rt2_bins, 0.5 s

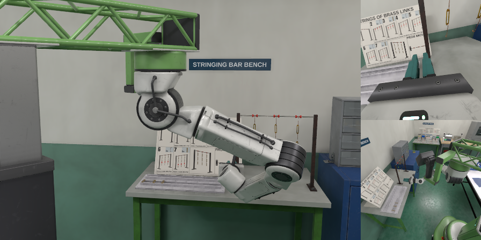R 858 155 934, 80 60 -4, 60 -80 -1, 14. Base. Camera -325 -743 1337, 69 71 -14, 71 -70 0

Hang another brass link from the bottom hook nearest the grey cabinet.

0 87 167 125 97 169 99 205 128 128 128
